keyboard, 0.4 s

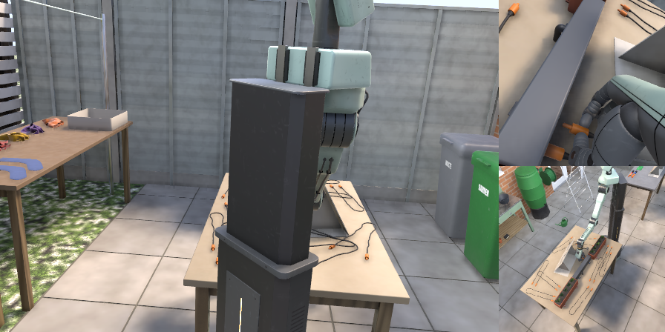R 190 776 1693, -18 94 -29, 21 32 92, 1, tips 23 41 128, 25 69 130, 8 54 76, -13 52 67. Base. Camera 803, 1 30 96, 100 -5 0

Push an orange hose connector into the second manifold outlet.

> a12 q1 x1
